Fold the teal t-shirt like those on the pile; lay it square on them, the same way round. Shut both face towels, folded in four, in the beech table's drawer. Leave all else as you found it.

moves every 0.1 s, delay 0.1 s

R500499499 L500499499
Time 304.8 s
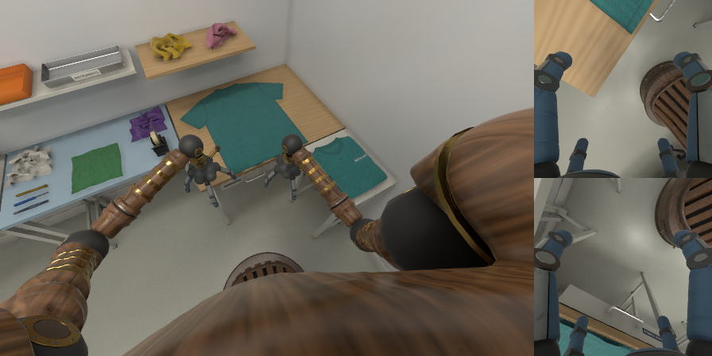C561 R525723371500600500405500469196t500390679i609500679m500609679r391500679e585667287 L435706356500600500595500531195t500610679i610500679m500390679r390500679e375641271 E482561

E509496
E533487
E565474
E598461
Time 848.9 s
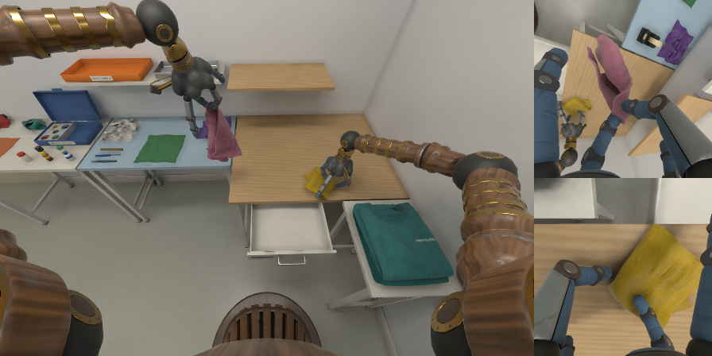C552 R588709408499600500427500569056t500462679i646500658m500538679r354500657e632592325 L450598408512593535406499535000t500511676i616500677m501491675r385500677e362527314 E500552

R501479496502505500500 L518496497498498501500
R501478496502505500500 L519496496498497501500
R501478496501505500500 L519496497498498500500
R500480495501505500500e505488499 L517497497497498500500e514507516
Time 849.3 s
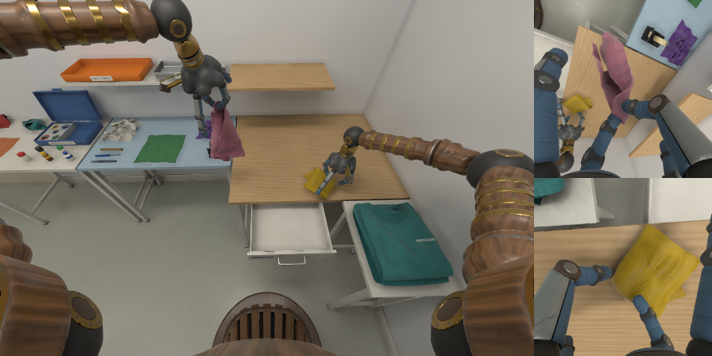C552 R588700407500600502432498574056t500462679i646500658m500538679r354500657e636588322 L457597407510594533405499532000t500511676i616500677m501491675r385500677e367525318 E500552

R499482494502507500500 L516497497497498500500e513517519
R499483494502509501500t500501500 L514498497498498500500e511515516
R498484493503510502500 L513498498499498500500e513506513
R497485492503511502500 L514497497499498501500
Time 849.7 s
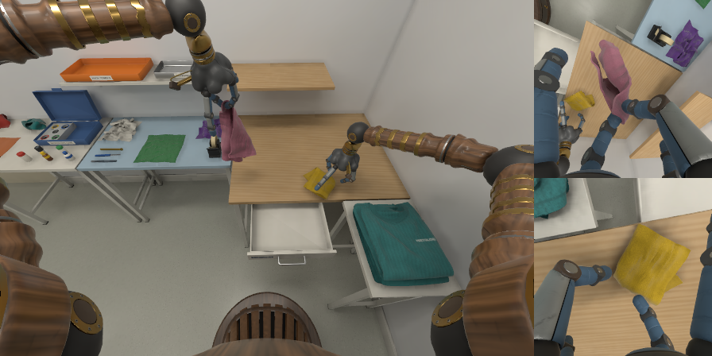C552 R588692405499600506442495581056t500463679i646500658m500538679r354500657e640582319 L464596407509595530404500529000t500511676i616500677m501491675r385500677e372528324 E500552

R497486491503511502500 L514497497
R496486491504512502500m500499500 L513498497499499500500
R495487491504512503500t500502499i499500501m500496498r501500501 L512499498498498500500
R494487491504512503500t500500501i500500499m500499500r500500501 L512498498
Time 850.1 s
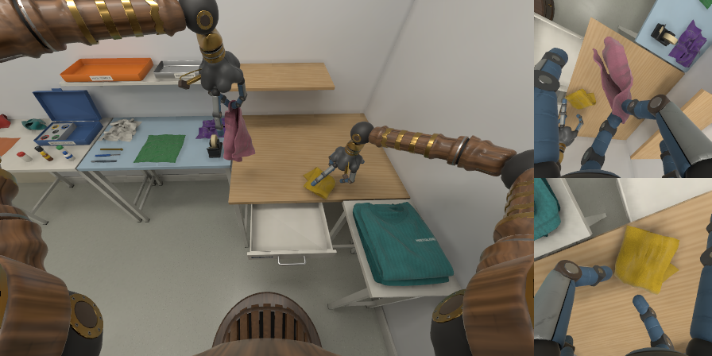C552 R586686402498599512458488590055t500463679i646500658m500537679r354500657e645580315 L470595406508596528404500526000t500511676i616500677m501491675r385500677e376527328 E500552

R493487489504513502500t500500501e506497493 L512497498499498500500
R492487488504513502500t500500501i501500499e506496493 L511498497498498500500
R491488488504513502500e505498494 L511498497498499500500
R490489489504513503500m500499500r498500498 L511498498499498500500
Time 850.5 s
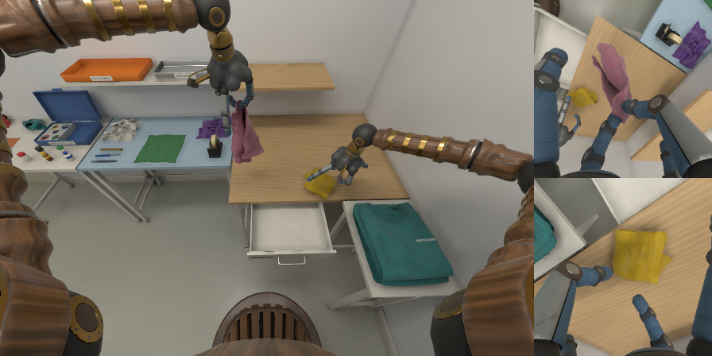C552 R584681398497598519477481595053t500464679i646500657m500537679r356500659e649578310 L476595406507596525403500524000t500511676i616500677m501491675r385500677e382526331 E500552

R490488489504514503500 L511498498499498500500
R490488488504514503500t500501500r498500498 L511499498498498500500
R489488487504514503500m500499500r497500497 L511499498498498500500
R489488488504514503500 L511498498498498501500
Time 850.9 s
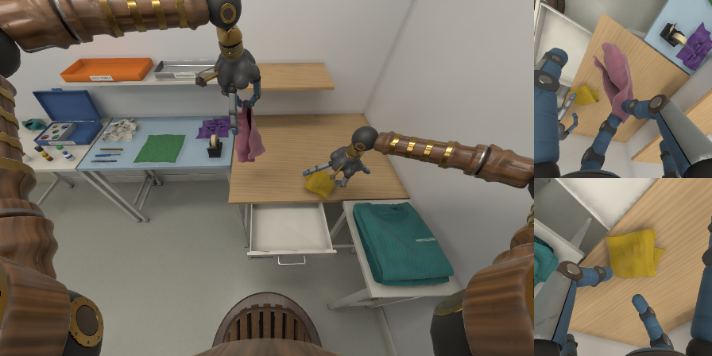C552 R579676393498597525499475597052t500464679i646500657m500536679r356500660e652579305 L481594405506597523402501521000t500511676i616500677m501491675r385500677e387525334 E500552

R489488488505514504500e503507493 L511498497
R489488487506513505500t500501500m500499500r498500498e506509488 L512498497499499500500
R489487486507512507500r497500497e507512484 L512497498499498500500
R488487485507511508500 L513497498498498500500
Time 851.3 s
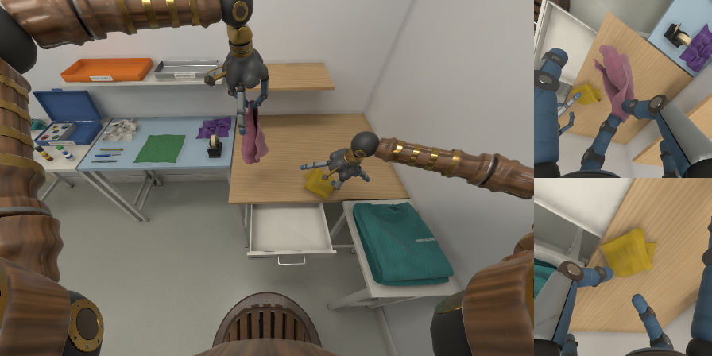C552 R575671388497594534521468592050t500465679i646500657m500535679r357500660e655582300 L487594405504598521402500518000t500511676i616500677m501491675r385500677e392524337 E500552

R488487485507512507500r496500496 L513498497498498500500
R487488485507512507500 L514498497
R490491489505508506500 L509498498500499500500
R495495495
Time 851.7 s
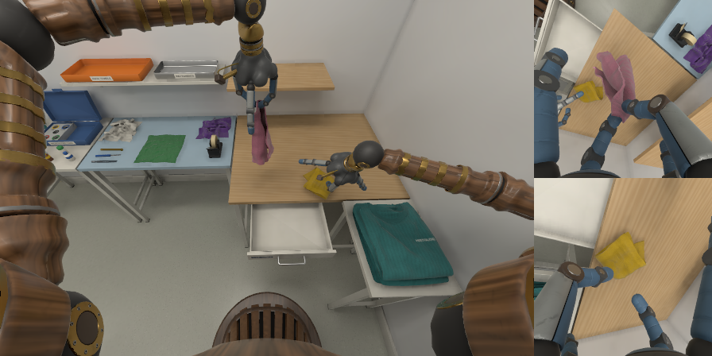C552 R570666383494590544541462583049t500466679i646500657m500534679r357500660e658590292 L493593404504598519401501516000t500511676i616500677m502491675r385500677e398524339 E500552

Rr497500497
hold
hold
hold
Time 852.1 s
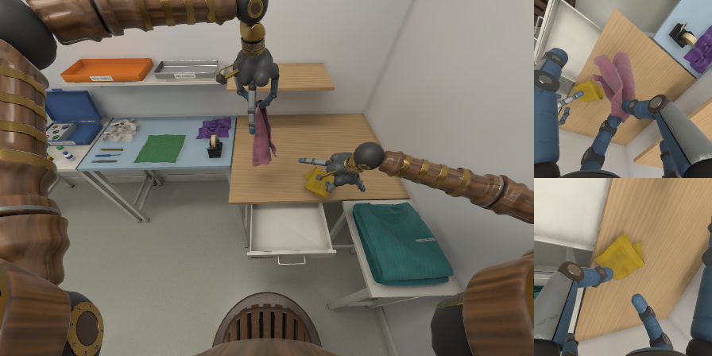C552 R569666383493589545542462582049t500466679i646500657m500534679r358500661e658591290 L493593404503598519401500516000t500511676i616500677m502491675r385500677e399524340 E500552

Rr497500497
L498499498
hold
Rr497500497
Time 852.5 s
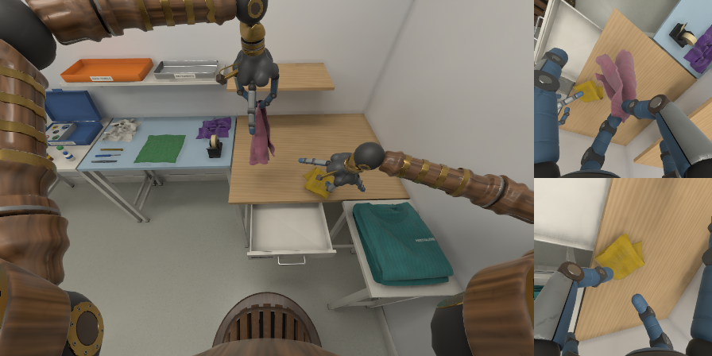C552 R569666382493589545542462583049t500466679i646500657m500534679r359500662e658591290 L493593404503598519401500516000t500511676i616500677m502491675r385500677e399524340 E500552

hold
Rr497500497
R497498497501502501500r497500497 L501499499499500500500
R492493491504507503500r497500497 L506498498499499500500
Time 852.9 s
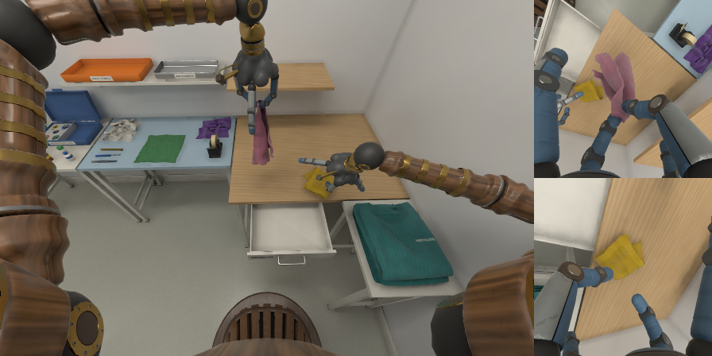C552 R569665382493589545542462582049t500466679i646500657m500534679r360500663e658591290 L493593404503598519401500516000t500511676i616500677m502491675r385500677e399524340 E500552

R487489486507511506500m500499500r495500496 L511498498499498500500
R484488484508512508500r495500496e497524488 L513498497499498500500
R484488485508512508500e495525490 L512498497498499501500
R483488487507512507500r495500496 L511498498498499501500
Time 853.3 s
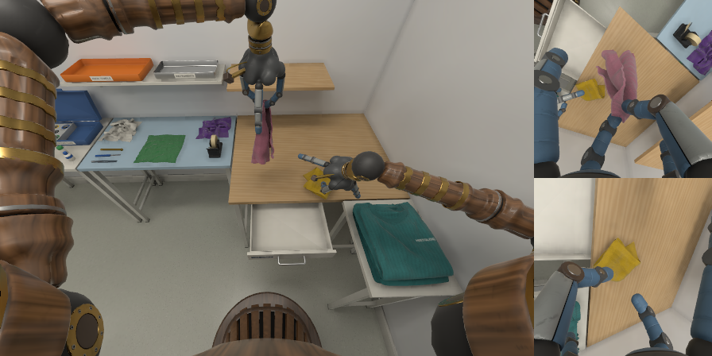C552 R564661377493584554558460570049t500466679i646500657m500534679r358500661e658599285 L498593404503599516401500513000t500511676i616500677m502491675r385500677e403524341 E500552

R482489488507512507500 L510498498499498500500
R482491489507512507500 L509498498499498500500
R481491490508512507500t500501499 L508498498499499500500
R481492492508512507500m500499500 L508498498499499500500
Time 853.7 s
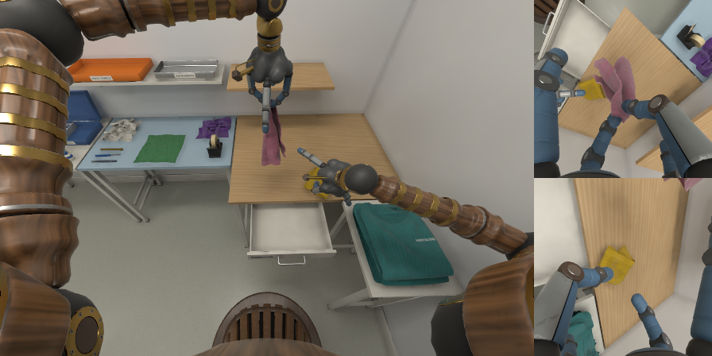C552 R557656373495577564575461554048t500466679i646500657m500534679r356500659e653612282 L503592403501599514401500511000t500511676i616500677m502491675r385500677e409524343 E500552

R481493494507512508500t500501500e481529502 L507498498499498500500
R482494496507511508500 L506499498499498500500
R481494497508510507500 L505499498499499500500
R480495497508509508500 L504499498
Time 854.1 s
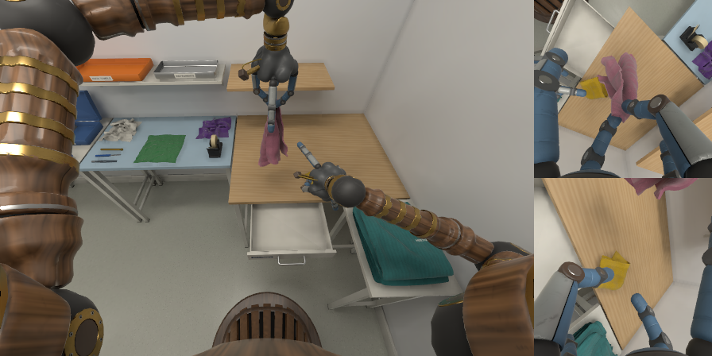C552 R549653372497569573587466535047t500467679i646500657m500533679r356500659e645626281 L506592403501599512400500509000t500511676i616500677m502491675r385500677e413524344 E500552

R480495497508509508500 L503498498
R480496497508509508500e477525499 L503498498499499500500
R479496498508508508500t500501500e477523500 L504499498
R479496498508508508500e475523500 L504499498
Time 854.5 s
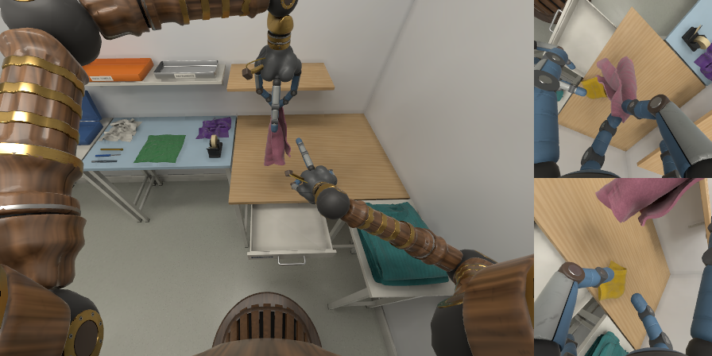C552 R541651371500560580595474519046t500467679i646500657m500533679r356500659e635638280 L509592403501599511400500508000t500511676i616500677m502491675r385500677e416524345 E500552

R480496498508508508500e473524500 L503499499
R479496498508508508500e473522500 L502498499
R479497498508508507500e472520501 L502499498
R479497499507508507500e471519500 L502499498500499500500
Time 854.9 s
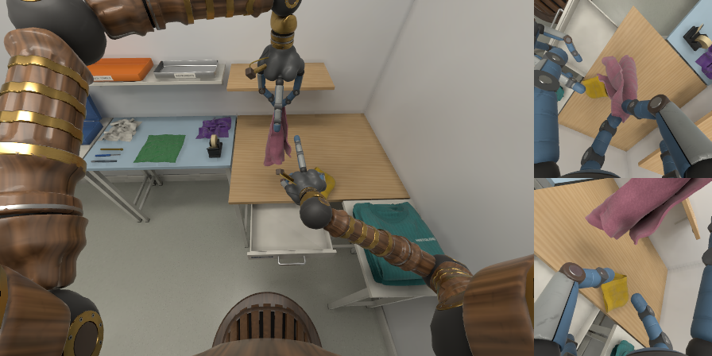C552 R532649371503550586599485505045t500468679i646500657m500533679r356500659e624648280 L510592403501599510400500508000t500511676i616500677m502491675r385500677e418524346 E500552

R479498499507507507500e469521497 L502499498
R480498499507507507500e465525488
R480498498507507507500e462526483 L501499499499500500500
R480497498506506506500e465520487 L501498498
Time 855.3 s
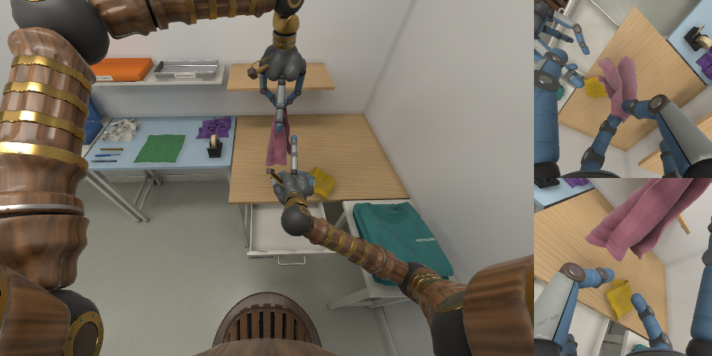C552 R524648371508542590600497492045t500468679i646500657m500533679r356500659e610658277 L511592403500599510400500507000t500511676i616500677m502491675r385500677e419524346 E500552

R481498499506506506500m500499500 L501499498
R482499499506506506500 L501499499500499500500
R482500499506506506500
R482499499506506505500
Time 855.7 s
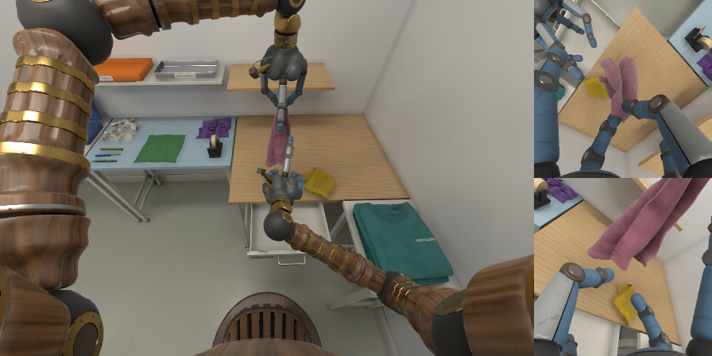C552 R516648371513536592598507483045t500468679i646500657m500532679r356500659e596666273 L512592403500600509400500506000t500511676i616500677m502491675r385500677e420524346 E500552

R485499499505505504500 L500499498
hold
R498500499501500501500
hold
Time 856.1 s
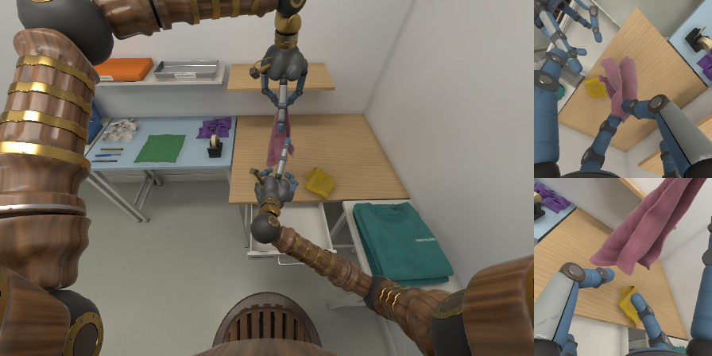C552 R512648372517531593597513478044t500468679i646500657m500532679r356500659e587669270 L513592403500600509400500506000t500511676i616500677m502491675r385500677e421524346 E500552

hold
hold
R499499498
hold
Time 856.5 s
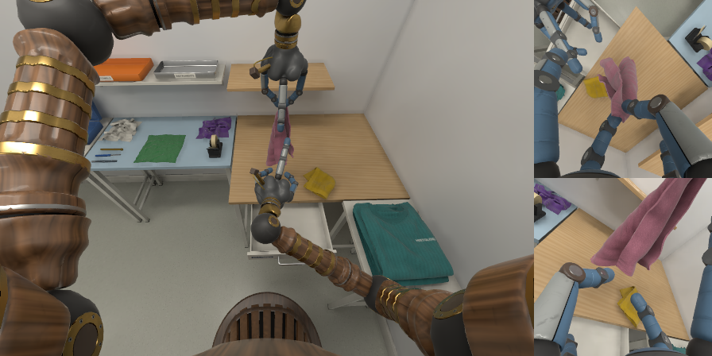C552 R511648372517531593597513478044t500468679i646500657m500532679r356500659e587669270 L513592403500600509400500506000t500511676i616500677m502491675r385500677e421524346 E500552

hold
hold
hold
hold
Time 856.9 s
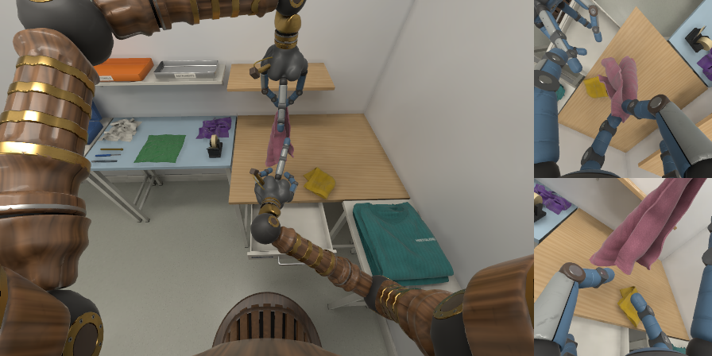C552 R511648371517531593597513478044t500468679i646500657m500532679r356500659e587669270 L513592403500600509400500506000t500511676i616500677m502491675r385500677e421524346 E500552

hold
hold
hold
hold
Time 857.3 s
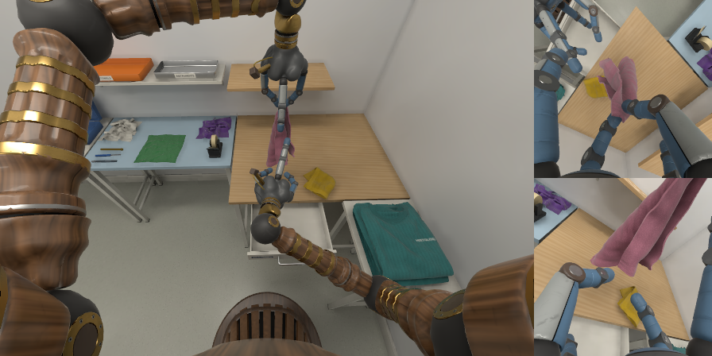C552 R511648371517531593597513478044t500468679i646500657m500532679r356500659e587669270 L513592403500600509400500506000t500511676i616500677m502491675r385500677e421524346 E500552

R501499499t500501500
R505499500500497499500
R509499500500494499500
R513499501501493499500t500504498i498500502m500495498r499500499
R513499501500492499500t500501500i499500500m500498500r498500498
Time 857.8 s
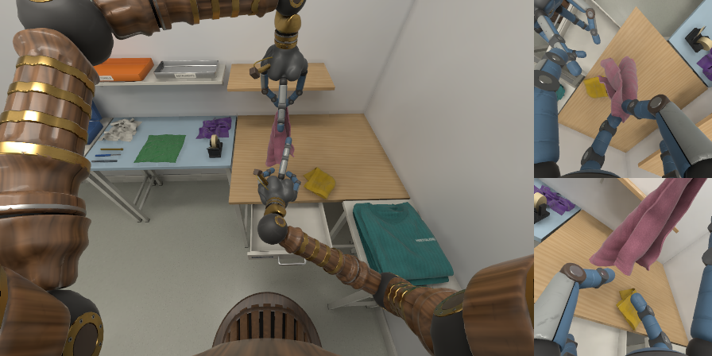C552 R514647372512531594598512484043t500469679i646500657m500532679r356500659e593667272 L513592403500600509400500506000t500511676i616500677m502491675r385500677e421524346 E500552

R513499501500491498500t500503499i498500501m500497499r499500499
R513499501500490498500t500500501i501500499m500501501r497500497
R513499503500490498500t500501499i501500500m500498499r498500498e537482496
R513498504499490498500t500504498i498500503m500494497r500500499e531487486
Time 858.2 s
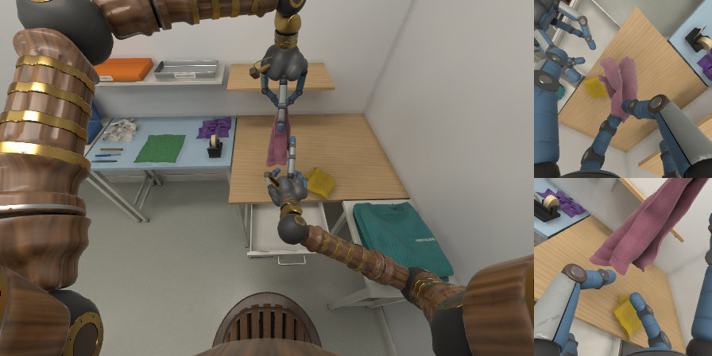C552 R519647373499530595600510498039t500471678i645500658m500529678r357500660e611659274 L512592403500600509400500506000t500511676i616500677m502491675r385500677e420524346 E500552

R513498504499489498500t500501500i500500501m500499500r497500497e528488481
R513498504500489498500t500503499i498500501m500496499r498500498e528487480
R513498506501489498500t500497501i502500498m500504502r494500495e526486482
R512496508501488498500t500503499i499500501m500496499r497500497e526484486
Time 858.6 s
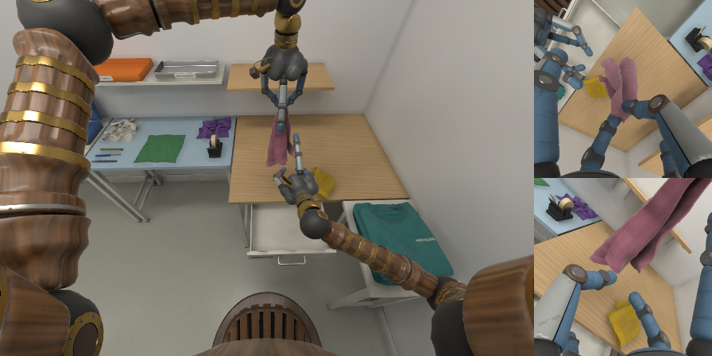C552 R524647375485531594599506513033t500474677i644500659m500526677r359500662e624653267 L512592403500600509400500506000t500511676i616500677m502491675r385500677e420524346 E500552

R512495511501488498500t500499502i502500498m500502502r495500495e529477496
R511494513501488497500t500502500i499500501m500497499r498500498e533469506
R509494514501488497500t500499502i502500499m500502502r495500496e532465513
R507495515501489498500t500499500m500501501r497500497e527466515
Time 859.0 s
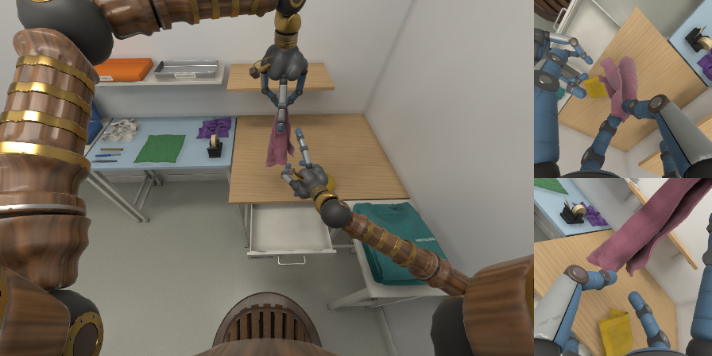C552 R529645381470530591595502531033t500474678i645500658m500526678r359500662e636644264 L512592403500600509400500506000t500511676i616500677m502491675r385500677e420524346 E500552

R503495515500492498500r495500496e518474517
R500496515500496499500e508484518
R498497515
R499497515
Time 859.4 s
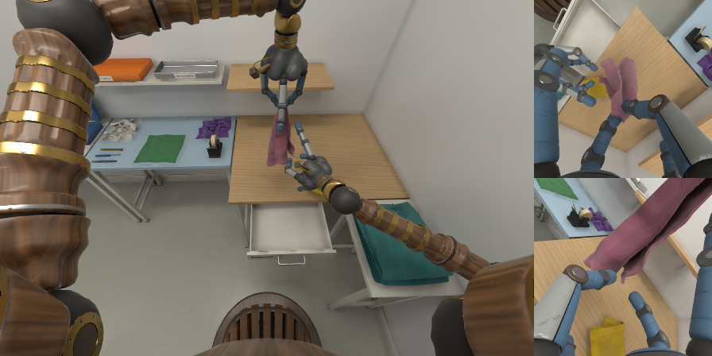C552 R530643388462531587592500540035t500473678i645500658m500527679r354500658e644632270 L512592403500600509400500506000t500511676i616500677m502491675r385500677e420524346 E500552

R499497515
R499498515
R498499514e498495515
R498499512
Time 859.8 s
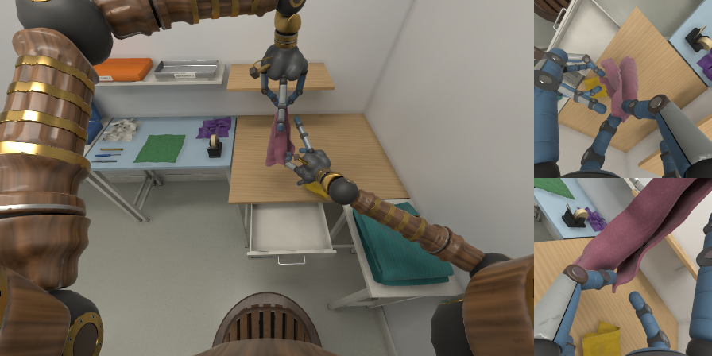C552 R530643395462531587592500540035t500473678i645500658m500527679r354500658e643632276 L512592403500600509400500506000t500511676i616500677m502491675r385500677e420524346 E500552

R499498506
hold
R499499499
hold
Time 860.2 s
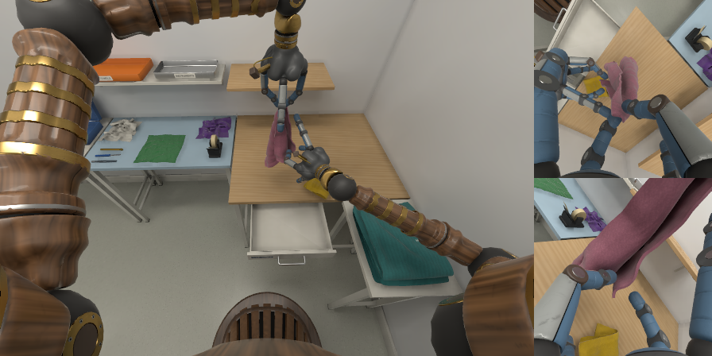C552 R530643398462531587592500540035t500473678i645500659m500527679r354500658e643630279 L512592402500600509400500506000t500511676i616500677m502491675r385500677e420524346 E500552

hold
hold
hold
hold
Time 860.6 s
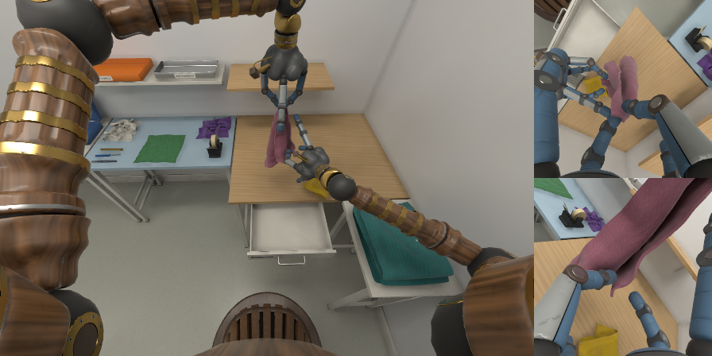C552 R530643398462531587592500540035t500473678i645500659m500527679r354500658e643630279 L512592403500600509400500506000t500511676i616500677m502491675r385500677e420524346 E500552

R499499498
hold
hold
hold
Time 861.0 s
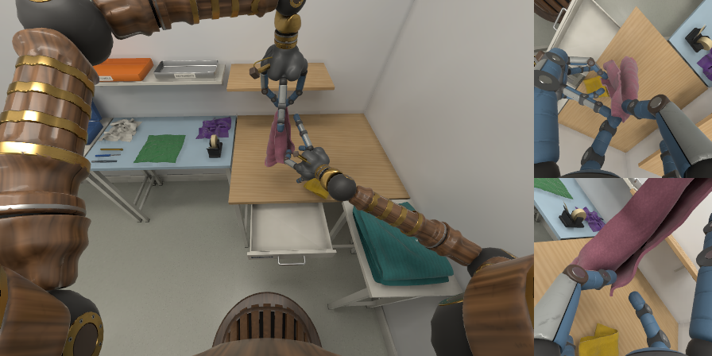C552 R530643398462531587592500540035t500473678i645500659m500527679r354500658e643630279 L512592403500600509400500506000t500511676i616500677m502491675r385500677e420524346 E500552

hold
hold
hold
hold
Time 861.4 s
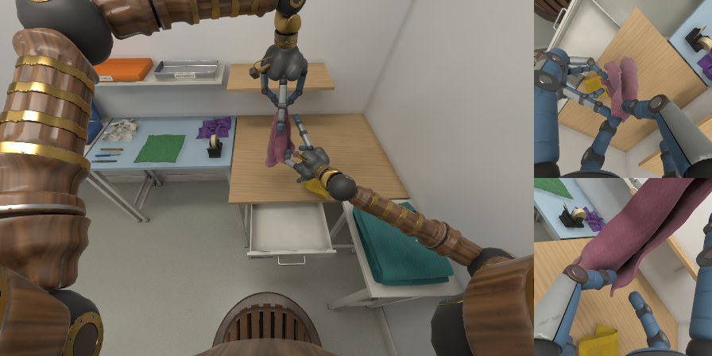C552 R530643398462531587592500540035t500473678i645500659m500527679r354500658e643630279 L512592403500600509400500506000t500511676i616500677m502491675r385500677e420524346 E500552

hold
hold
hold
hold
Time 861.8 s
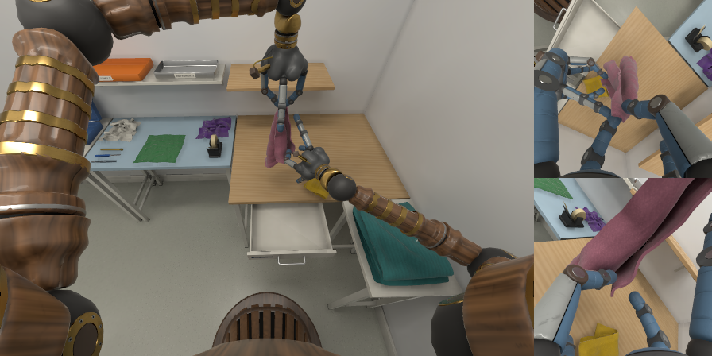C552 R530643398462531587592500540035t500473678i645500659m500527679r354500658e643630279 L512592403500600509400500506000t500511676i616500677m502491675r385500677e420524346 E500552

hold
hold
R499499500m500498499
R499500502t500504498i499500500m500493497r503500502
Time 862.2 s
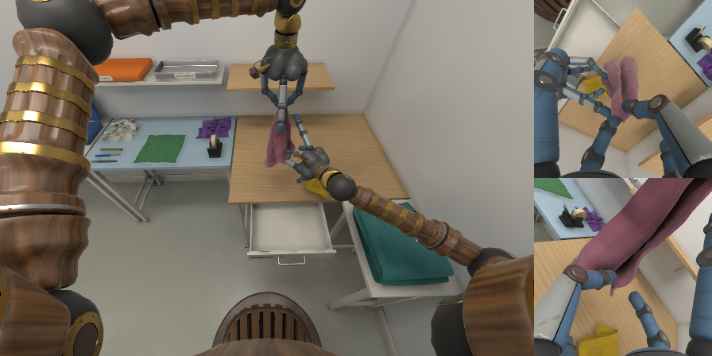C552 R530643398462531587592500540035t500473678i645500659m500527679r354500658e643630279 L512592403500600509400500506000t500511676i616500677m502491675r385500677e420524346 E500552

R499500503t500501500i501500499m500499500r500500499
R498500503t500505498i499500500m500492497r503500503
R498500503t500499502i504500496m500501502r498500498
R498499503t500499500m500501500
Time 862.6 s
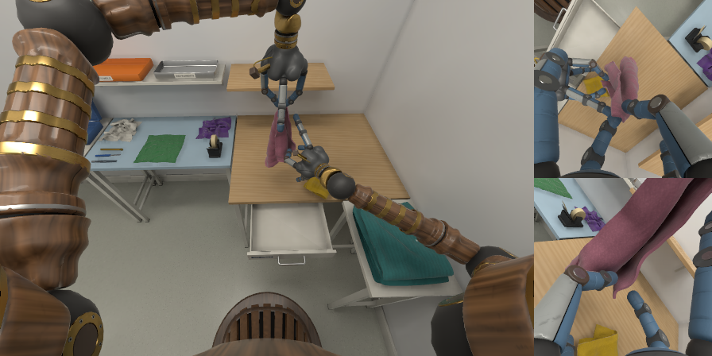C552 R530643400462531587592500540027t500476677i641500662m500522677r355500658e642630280 L512592403500600509400500506000t500511676i616500677m502491675r385500677e420524346 E500552

R498499503t500505498i503500497m500493497r502500501
R499499502t500501501i505500495m500500501r497500497
R499499501t500503499i504500496m500496498r496500496
Rt500508496i502500498m500488494r498500498
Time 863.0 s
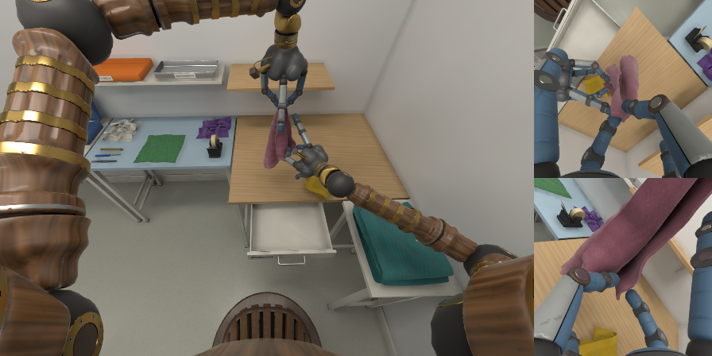C552 R530643401462531587592500540023t500478678i640500663m500520677r360500663e642630281 L512592402500600509400500506000t500511676i616500677m502491675r385500677e420524346 E500552

Rt500501500i506500495m500500501r495500495
Rt500505498i504500497m500494497r497500497
Rt500507497i499500500m500491495r499500500
Rt500496502i504500496m500507503r497500497
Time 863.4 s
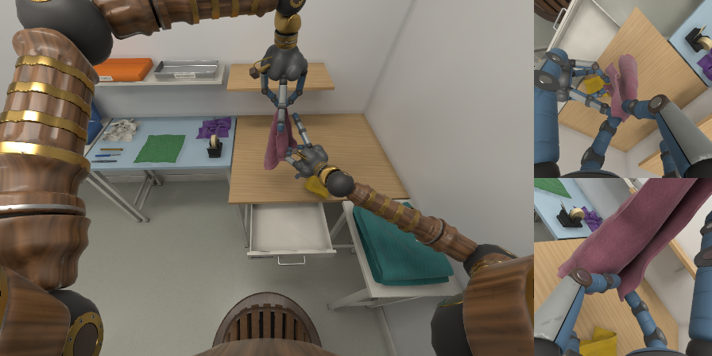C552 R530643401462531587592500540013t500482676i643500661m500514675r361500664e642631281 L512592402500600509400500506000t500511676i616500677m502491675r385500677e420524346 E500552

Rr495500496
Rt500492505m500513507r493500494
Rt500497502
hold
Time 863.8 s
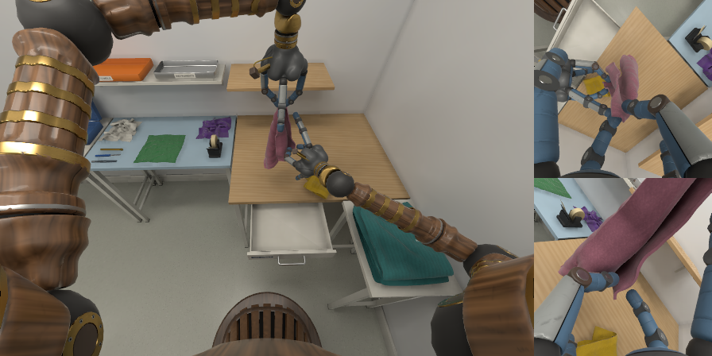C552 R530643401462531587592500540025t500477679i646500658m500522678r355500659e642631281 L512592402500600509400500506000t500511676i616500677m502491675r385500677e420524346 E500552

hold
Rt500501500m500499500
Rt500504499i498500502m500495498r500500499
Rt500502500i501500500m500498500r499500498
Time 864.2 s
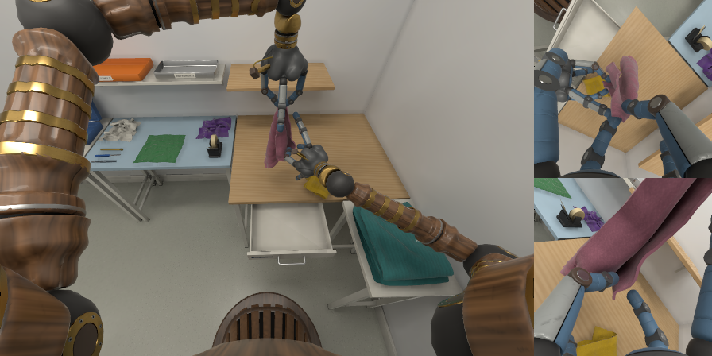C552 R530643401462531587592500540025t500478679i646500657m500522679r355500659e642631281 L512592402500600509400500506000t500511676i616500677m502491675r385500677e420524346 E500552

Rt500503499i500500501m500496499
Rt500506497i495500504m500491496r499500499
Rt500501500i499500500m500499500r495500495
Rt500504498i498500502m500495497r496500497
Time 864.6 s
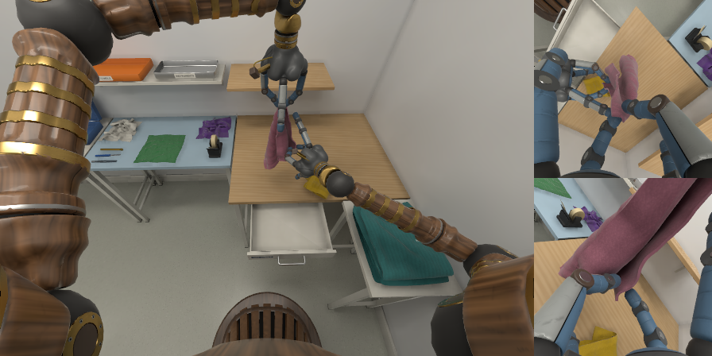C552 R530643401462531587592500540013t500483677i643500660m500516676r360500663e642631281 L512592402500600509400500506000t500511676i616500677m502491675r385500677e420524346 E500552

Rt500497502i504500497m500504502r494500495
Rt500503498i499500501m500495497r496500497
Rt500509495i496500504m500487493r502500502
Rt500514492i492500507m500479488r508500507
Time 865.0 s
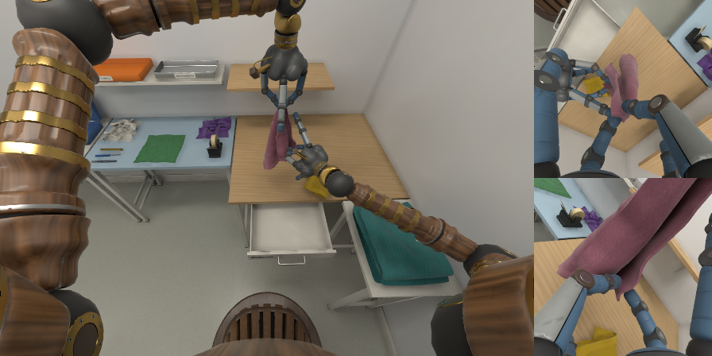C552 R530643401462531587592500540011t500484677i644500659m500514676r356500659e642631281 L512592402500600509400500506000t500511676i616500677m502491675r385500677e420524346 E500552

Ri492500506m500484490
Rt500496503i504500496m500505504r496500496
Rt500501500i503500497m500498499r496500497
Rt500507496i496500502m500490494r501500500
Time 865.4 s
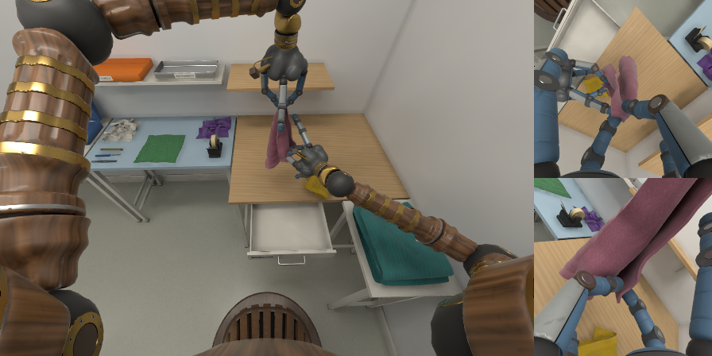C552 R530643401462531587592500540004t500487676i639500663m500510674r360500663e642631281 L512592402500600509400500506000t500511676i616500677m502491675r385500677e420524346 E500552

Rt500515491m500480486r508500506
Rt500516490i492500506m500478485
Rt500519487i492500505m500474480r508500506
R499499498t500519487i492500505m500473479r508500505
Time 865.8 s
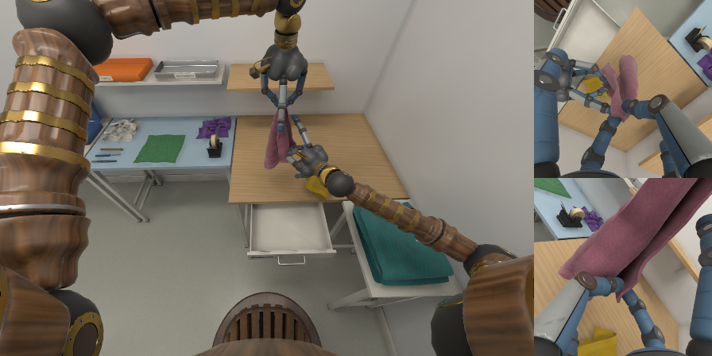C552 R530643401462531587592500540001t500489675i634500667m500509674r365500666e642631281 L512592402500600509400500506000t500511676i616500677m502491675r385500677e420524346 E500552

Ri492500505m500472478r508500505
Ri492500505r508500505
Rt500519486i492500504r508500505
Ri492500504r508500504
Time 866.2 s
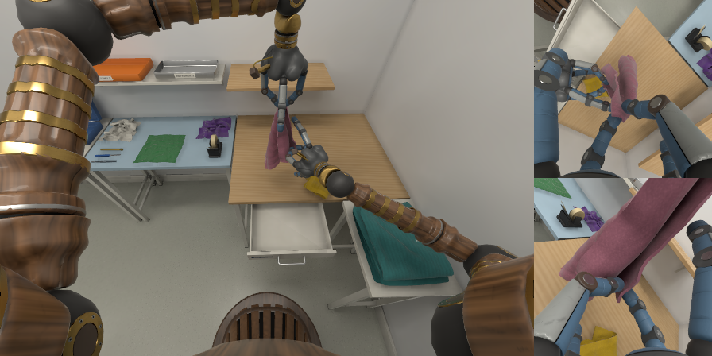C552 R530643401462531587592500540000t500489675i624500673m500509674r374500672e642631281 L512592402500600509400500506000t500511676i616500677m502491675r385500677e420524346 E500552

Ri493500503
hold
Rr504500501
Ri499500501
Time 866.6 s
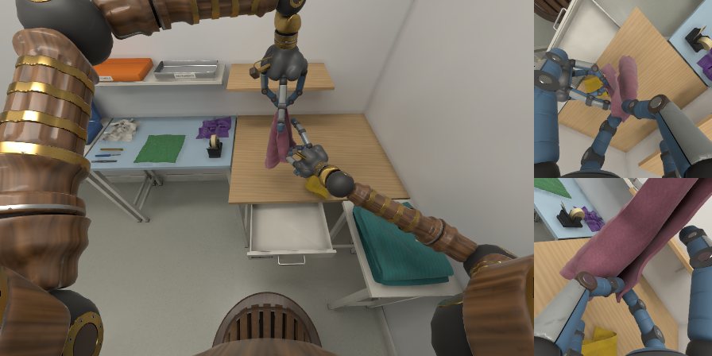C552 R530643401462531587592500540000t500489675i616500676m500509674r381500676e642631281 L512592402500600509400500506000t500511676i616500677m502491675r385500677e420524346 E500552

hold
hold
hold
hold
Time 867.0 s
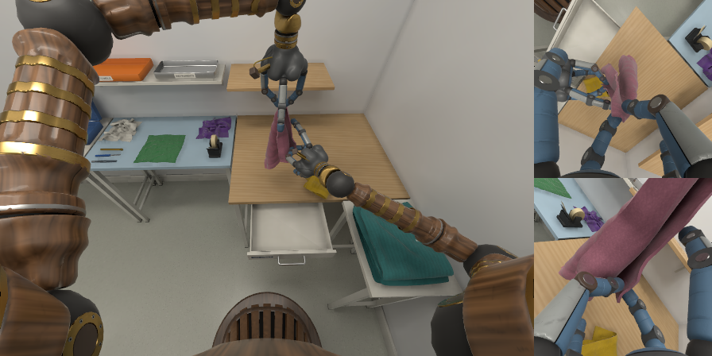C552 R530643401462531587592500540000t500489675i616500677m500509674r385500677e642631281 L512592402500600509400500506000t500511676i616500677m502491675r385500677e420524346 E500552

hold
hold
hold
hold
hold
